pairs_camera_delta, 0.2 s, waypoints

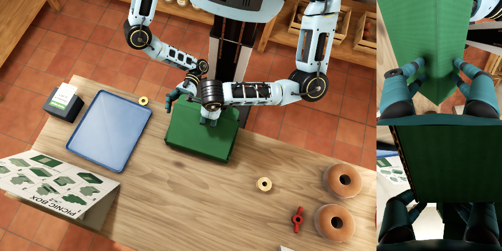R -49 -58 1075, -42 85 -32, 90 34 -27, 52, tips 18 -34 131, 19 34 131, -19 34 131, -19 -33 131. L 88 -43 988, 9 21 97, 31 -93 17, 53, tips 18 35 132, 19 -35 131, -19 -34 132, -19 34 131. Base. Camera 1960, -3 -34 -94

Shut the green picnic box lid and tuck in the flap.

R: position x=+16 y=-47 z=+16 rotation rx=-0.1 ry=+0.0 rz=+0.0 grip=+1 thumb thumb_x=+0 thumb_y=+0 thumb_z=+0 index index_x=+0 index_y=+1 index_z=+0 middle middle_x=+0 middle_y=+0 middle_z=+0 ring ring_x=+0 ring_y=+0 ring_z=+0 | L: position x=-1 y=+0 z=+3 rotation rx=+0.0 ry=-0.2 rz=-0.5 grip=-1 thumb thumb_x=+0 thumb_y=+1 thumb_z=+0 index index_x=+0 index_y=+0 index_z=+1 middle middle_x=+0 middle_y=+1 middle_z=+0 ring ring_x=+0 ring_y=+0 ring_z=+0 | base forward=+0 left=+0 turn_left=+0.0
